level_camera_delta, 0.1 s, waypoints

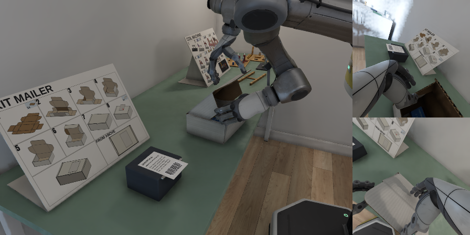R 193 289 921, 41 88 -22, -79 47 39, 94, tips 10 -4 134, 25 106 136, 6 106 135, -11 106 131. L 155 368 794, -53 50 69, 70 -20 68, 22, tips 15 -31 134, 25 -69 135, 6 -69 135, -12 -70 131. Base. Camera 1282, 0 45 89, 100 0 0

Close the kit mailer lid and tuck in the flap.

R500500499500500500501t500500500i500500500m500500500r500501500 L463492453489503458518t498510500i500490500m500490500r500490500 B500500499
